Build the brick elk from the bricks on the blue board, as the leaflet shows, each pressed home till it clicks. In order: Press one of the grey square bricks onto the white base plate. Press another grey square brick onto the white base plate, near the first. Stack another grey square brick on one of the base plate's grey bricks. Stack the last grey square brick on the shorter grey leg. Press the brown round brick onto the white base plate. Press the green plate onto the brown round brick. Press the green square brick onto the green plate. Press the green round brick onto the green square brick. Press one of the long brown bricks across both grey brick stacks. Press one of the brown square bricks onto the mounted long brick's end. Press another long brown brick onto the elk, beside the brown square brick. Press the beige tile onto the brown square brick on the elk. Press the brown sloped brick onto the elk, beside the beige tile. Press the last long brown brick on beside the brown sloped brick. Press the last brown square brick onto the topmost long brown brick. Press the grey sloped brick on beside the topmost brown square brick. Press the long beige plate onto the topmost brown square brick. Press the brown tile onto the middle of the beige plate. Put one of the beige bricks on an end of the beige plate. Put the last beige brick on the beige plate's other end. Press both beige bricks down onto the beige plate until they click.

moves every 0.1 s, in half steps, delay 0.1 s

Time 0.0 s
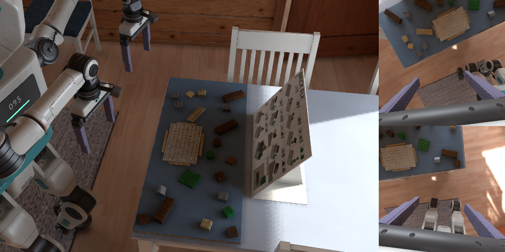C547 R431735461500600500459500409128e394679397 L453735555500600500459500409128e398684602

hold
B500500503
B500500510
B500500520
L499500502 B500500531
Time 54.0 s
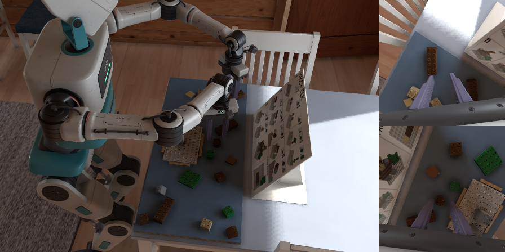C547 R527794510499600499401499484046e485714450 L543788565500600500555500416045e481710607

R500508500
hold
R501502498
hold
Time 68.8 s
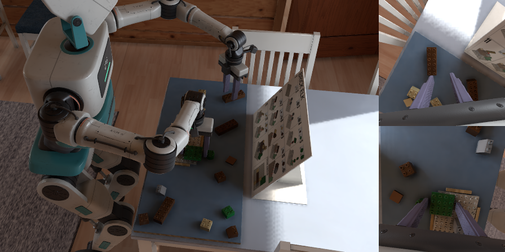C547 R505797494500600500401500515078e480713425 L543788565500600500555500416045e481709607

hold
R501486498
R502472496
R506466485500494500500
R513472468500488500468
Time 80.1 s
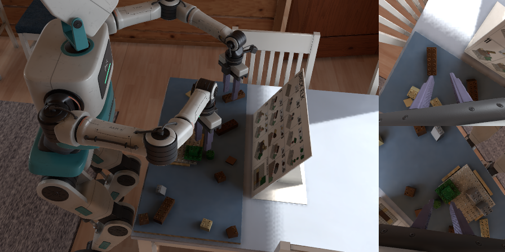C547 R514785495500600500448500586046e481708428 L543788565500600500555500416045e481710607

R513504500500536500500
R513508500500536500500
R513510500500534500500
R513512500501534498500
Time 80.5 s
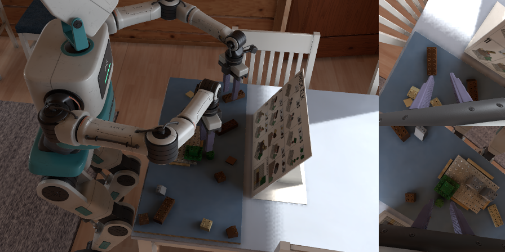C547 R517786496499600500473500596046e482709430 L543788565500600500555500416045e481710607

R512514502499534497500
R512516502500534500500e503500511
R511516501500530500500
R510518499500526500500
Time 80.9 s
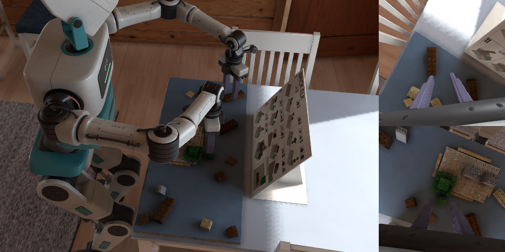C547 R519789496500600500496500600046e482709431 L543788565500600500555500416045e481710607

R506524501500518500500
R504528500500510500500
R500524500500506500500
R500516500
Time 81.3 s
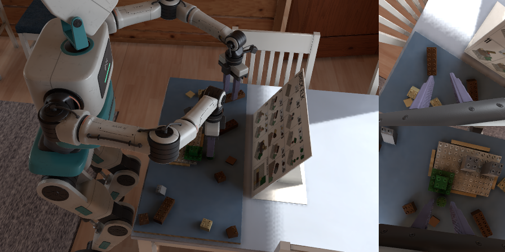C547 R520794496500600500508500600046e482711433 L543788565500600500555500416045e481710607

hold
hold
R500500500
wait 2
R503504499500506500500
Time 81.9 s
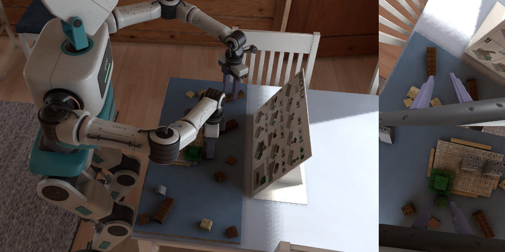C547 R520796496500600500508500600046e482713433 L543788565500600500555500416045e481710607

R504510497500510500500
R501512498
R500510500500502500500
R500510500
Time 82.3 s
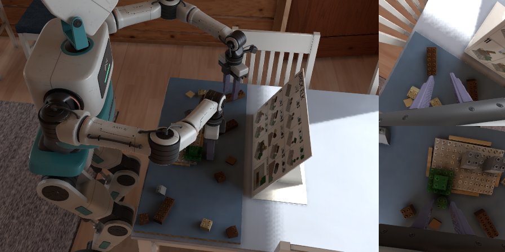C547 R521798496500600500513500599046e482714433 L543788565500600500555500416045e481710607

R500510500
R500510500
R500510500
R500510500
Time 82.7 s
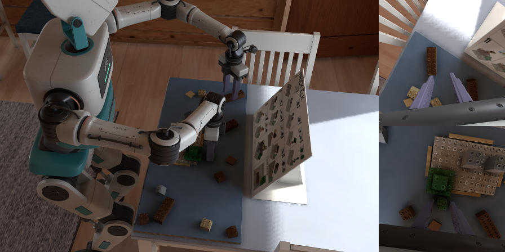C547 R521800496500600500513500599046e482715433 L543788565500600500555500416045e481710607

R500508500
hold
R500502500
R500502500500500500460
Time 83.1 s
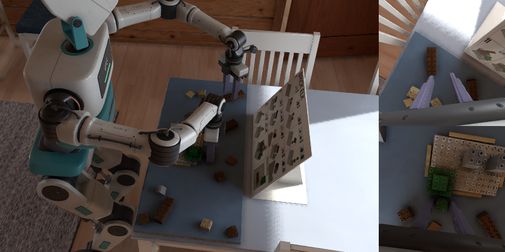C547 R521801496500600500513500599046e482715433 L543788565500600500555500416045e481710607

R500502500500500500460
R500500500500500500460
hold
R500500500500500500469
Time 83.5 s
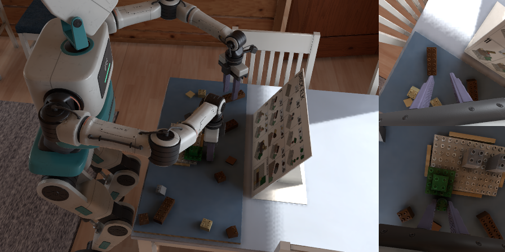C547 R521801496500600500513500599031e482716434 L543788565500600500555500416045e481710607

hold
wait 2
R500484500
R500468500500498500500
R498450499500492500500
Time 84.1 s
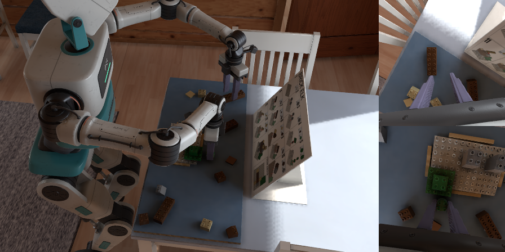C547 R521798496500600500512500599031e482714433 L543788565500600500555500416045e481710607

R494442499500486500500
R491448500500478500500
R489462499500470500500
R488474501499466502500
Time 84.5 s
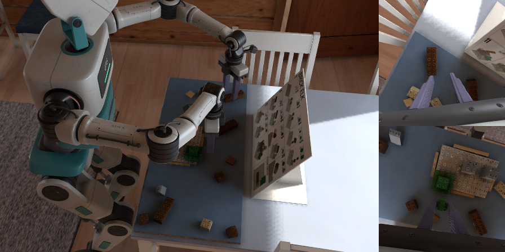C547 R519788496501600500499500600031e482709431 L543788565500600500555500416045e481710607

R487480500499464502500
R487484500500464500500
R488486498500464500500
R488490498500464500500
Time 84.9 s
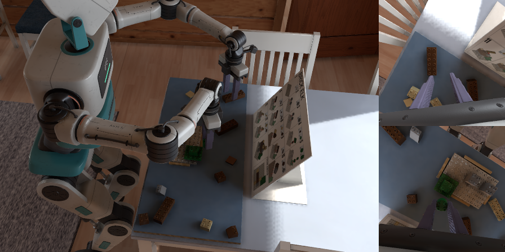C547 R516783495500600500469500595031e481707429 L543788565500600500555500416045e481710607

R487494500500466500500
R488496501500466500500
R488496501500464500500
R488496498500464500500
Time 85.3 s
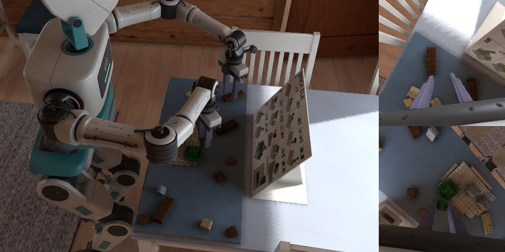C547 R514782495500600500448500585031e481706428 L543788565500600500555500416045e481710607

R488498498500466500500
R487498500500466500500
R487496500499464502500
R488496498499464502500
